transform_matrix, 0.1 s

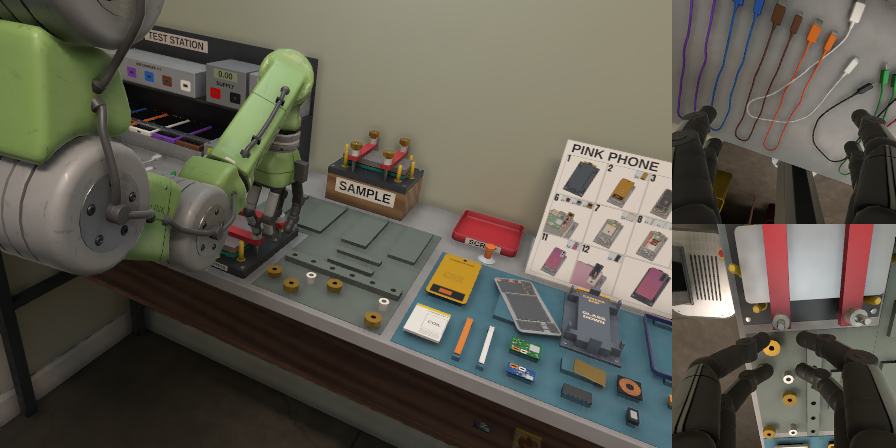R 480 -85 83, 0 2 -100, 100 8 0, 24, tips 18 -20 146, 18 20 146, -18 19 146, -18 -19 146. L 496 480 145, 0 0 -100, 50 -87 0, 126, tips 18 74 147, 18 -74 147, -18 -74 147, -18 74 147. Base. Camera -122 -545 498, 77 43 -46, 54 -84 11
right matrix: -0.082 0.997 -0.001 0.480 0.996 0.082 0.025 -0.085 0.025 0.001 -1.000 0.083; gripper: 0.024; thumb: 0.018 -0.020 0.146; index: 0.018 0.020 0.146; middle: -0.018 0.019 0.146; ring: -0.018 -0.019 0.146
left matrix: 0.868 0.497 -0.001 0.496 0.497 -0.868 -0.002 0.480 -0.002 0.001 -1.000 0.145; gripper: 0.126; thumb: 0.018 0.074 0.147; index: 0.018 -0.074 0.147; middle: -0.018 -0.074 0.147; ring: -0.018 0.074 0.147
base: 0.000 0.000 0.000

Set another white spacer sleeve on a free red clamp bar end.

right matrix: 0.057 0.998 0.007 0.489 0.993 -0.058 0.106 -0.131 0.106 0.001 -0.994 0.084; index: 0.018 0.021 0.146; middle: -0.018 0.020 0.146; ring: -0.018 -0.020 0.147
left matrix: 0.868 0.497 -0.001 0.496 0.497 -0.868 -0.001 0.480 -0.001 0.000 -1.000 0.145
